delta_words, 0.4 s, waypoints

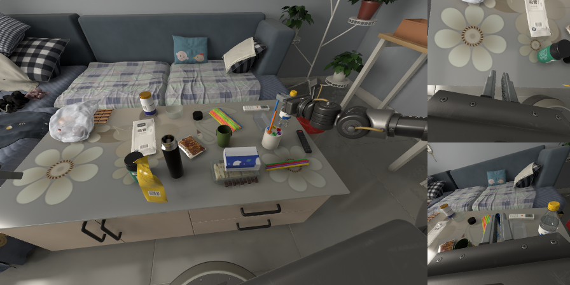R 280 369 629, -36 21 91, 93 0 37, 8. L -578 414 273, 3 87 50, 100 0 -6, 14. Base. Camera 1099, 0 71 70, 100 0 0

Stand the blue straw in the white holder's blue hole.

R down 50 tipaway 0 open 1 L right 0 B500500500
